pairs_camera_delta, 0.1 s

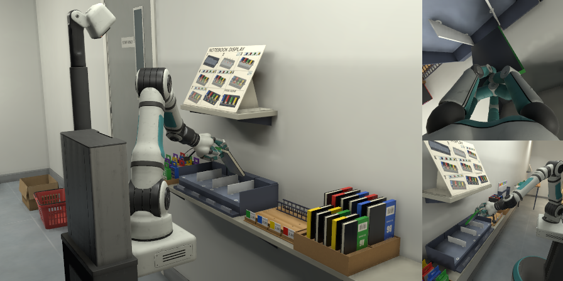R 46 60 1907, 73 40 55, 41 -91 11, 20, tips 0 -2 143, -14 4 117, 14 23 149, -11 23 147, 20 7 91. Base. Camera 637, -2 -98 -19

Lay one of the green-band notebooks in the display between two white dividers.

position x=+1 y=+5 z=+1 rotation rx=-0.1 ry=-0.2 rz=-0.3 grip=-15 thumb thumb_x=+0 thumb_y=+17 thumb_z=-14 index index_x=-3 index_y=+2 index_z=-5 middle middle_x=-2 middle_y=-7 middle_z=-2 ring ring_x=+6 ring_y=-19 ring_z=-9 little little_x=+0 little_y=-1 little_z=+2
